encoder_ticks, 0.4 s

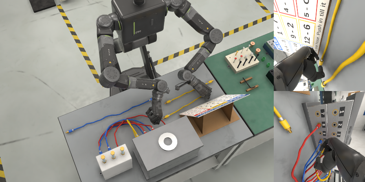R joints 84 21 -111 92 32 -93 62, 537 -179 87, 7 -70 -71, 100 9 0, 12, tips 18 28 106, 17 66 108, 6 43 74, -10 41 66, -21 39 59. L joints 58 34 -90 97 10 -100 56, 483 264 15, -3 71 -70, -100 -5 0, 12, tips 17 -28 107, 17 -67 108, 6 -43 74, -10 -40 66, -21 -39 60. Torso joints 340. Base. Camera 1173 -534 1745, -45 19 -87, 41 91 -1
3003,2290,788,3099,2411,986,2753,12,18,28,106,17,66,108,6,43,74,-10,41,66,-21,39,59,2712,2437,1021,3150,2159,915,2681,12,17,-28,107,17,-67,108,6,-43,74,-10,-40,66,-21,-39,60,340,0,0,2048

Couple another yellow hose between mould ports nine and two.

3003,2290,788,3098,2411,986,2753,12,18,28,106,17,67,107,6,43,75,-10,41,65,-21,39,58,2702,2435,1006,3133,2146,943,2696,13,17,-28,107,17,-67,108,6,-44,75,-10,-40,66,-21,-39,60,340,0,0,2048
